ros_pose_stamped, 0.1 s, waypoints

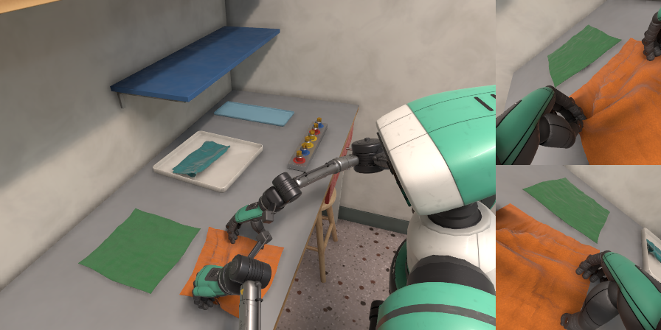R 527 -108 16, 0 11 -99, 100 5 0, 68, tips 15 5 124, 21 88 125, 4 88 124, -13 89 122, -27 90 109. L 515 91 35, 4 -11 -99, -100 8 -5, 0, tips 15 -52 119, 22 -59 125, 4 -56 125, -12 -52 122, -28 -54 109. Base. Camera 213 526 760, 35 -75 -56, -92 -40 -5
right_pose: {position: {x: 0.5267, y: -0.1076, z: 0.0158}, orientation: {x: -0.686, y: -0.725, z: -0.039, w: 0.040}}
right_gripper: {position: 0.0678}
right_thumb: {thumb_x: 0.0148, thumb_y: 0.0051, thumb_z: 0.1244}
right_index: {index_x: 0.0209, index_y: 0.0880, index_z: 0.1253}
right_middle: {middle_x: 0.0040, middle_y: 0.0877, middle_z: 0.1244}
right_ring: {ring_x: -0.0127, ring_y: 0.0890, ring_z: 0.1219}
right_little: {little_x: -0.0275, little_y: 0.0904, little_z: 0.1088}
left_pose: {position: {x: 0.5149, y: 0.0906, z: 0.0349}, orientation: {x: 0.677, y: -0.733, z: 0.056, w: 0.023}}
left_gripper: {position: 0.0000}
left_thumb: {thumb_x: 0.0145, thumb_y: -0.0520, thumb_z: 0.1189}
left_index: {index_x: 0.0220, index_y: -0.0587, index_z: 0.1254}
left_middle: {middle_x: 0.0039, middle_y: -0.0561, middle_z: 0.1246}
left_ring: {ring_x: -0.0123, ring_y: -0.0520, ring_z: 0.1220}
left_little: {little_x: -0.0281, little_y: -0.0540, little_z: 0.1094}
base: {forward: 0.0000, left: 0.0000, turn_left: 0.000}

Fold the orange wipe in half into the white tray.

right_pose: {position: {x: 0.5236, y: -0.1068, z: 0.0122}, orientation: {x: -0.687, y: -0.724, z: -0.036, w: 0.041}}
right_gripper: {position: 0.0221}
right_thumb: {thumb_x: 0.0178, thumb_y: 0.0460, thumb_z: 0.1164}
right_index: {index_x: 0.0209, index_y: 0.0666, index_z: 0.1233}
right_middle: {middle_x: 0.0040, middle_y: 0.0761, middle_z: 0.1235}
right_ring: {ring_x: -0.0127, ring_y: 0.0820, ring_z: 0.1219}
right_little: {little_x: -0.0275, little_y: 0.0844, little_z: 0.1088}
left_pose: {position: {x: 0.5148, y: 0.0899, z: 0.0352}, orientation: {x: 0.678, y: -0.733, z: 0.054, w: 0.025}}
left_thumb: {thumb_x: 0.0224, thumb_y: -0.0856, thumb_z: 0.0925}
left_index: {index_x: 0.0194, index_y: -0.0304, index_z: 0.1110}
left_middle: {middle_x: 0.0047, middle_y: -0.0418, middle_z: 0.1178}
left_little: {little_x: -0.0279, little_y: -0.0548, little_z: 0.1094}
base: {forward: -0.0003, left: 0.0005, turn_left: 0.000}
